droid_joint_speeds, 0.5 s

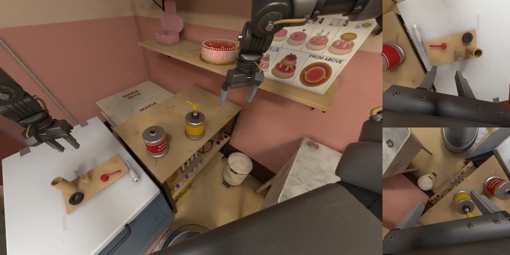R joints 139 38 -126 110 -75 34 154, 481 -314 414, 0 0 -100, 0 100 0, 110. L joints 119 39 -128 94 -69 21 141, 553 366 281, 0 0 -100, 0 100 0, 44. Torso joints 881. Camera 127 -22 708, 66 -20 -73, -29 -96 0

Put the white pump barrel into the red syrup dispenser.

[0.00, 0.00, 0.00, -0.01, 0.00, 0.00, 0.00, 0.00, -0.06, 0.43, -0.08, -0.06, -0.03, -0.17, -0.48, 0.60, -0.002]
